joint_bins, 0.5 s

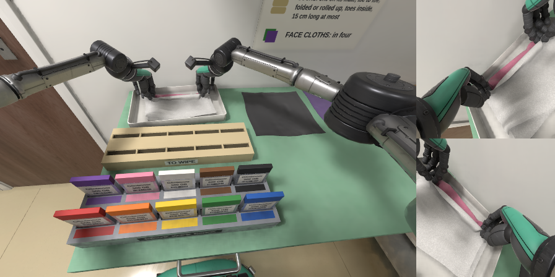R joints 93 25 -85 61 70 -51 26, 722 -102 832, -1 6 -100, 96 26 1, 0, tips 16 43 123, 21 57 125, 4 57 125, -13 51 122, -27 53 110. L joints 97 25 -93 61 73 -49 29, 722 99 832, 0 -4 -100, -97 25 -1, 0, tips 16 -45 122, 23 -56 125, 5 -54 124, -13 -51 122, -27 -53 109. Torso joints 179. Base. Head -10 38. Camera 174 -15 1218, 63 -14 -76, -17 -98 4

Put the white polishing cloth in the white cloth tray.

129 125 129 121 130 128 124 45 125 98 139 129 145 133 128 140 132 128 138 128 128 137 128 128 125 130 121 130 128 123 44 126 157 139 129 111 133 128 118 131 128 119 128 128 119 128 128 128 128 128 128 128
